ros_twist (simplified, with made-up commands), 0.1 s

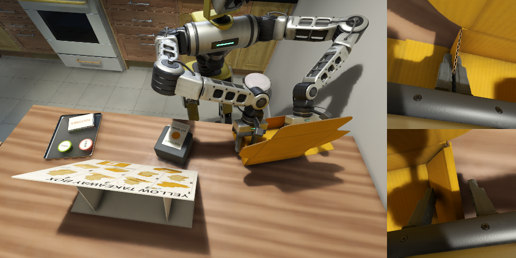R 491 -33 51, 37 -11 -92, -9 -99 9, 51. L 536 188 46, 64 -8 -76, -11 -99 1, 2. Base. Camera 725 -311 660, -51 15 -85, 27 96 1

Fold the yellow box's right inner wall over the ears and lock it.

right_twist: {linear: {x: -0.004, y: 0.003, z: -0.004}, angular: {x: -0.08, y: -0.08, z: 0.00}}
right_gripper: {position: 0.042}
left_twist: {linear: {x: 0.000, y: 0.000, z: 0.000}, angular: {x: 0.00, y: 0.00, z: 0.00}}
left_gripper: {position: 0.000}
cmd_vel: {linear: {x: 0.000, y: 0.000}, angular: {z: 0.00}}
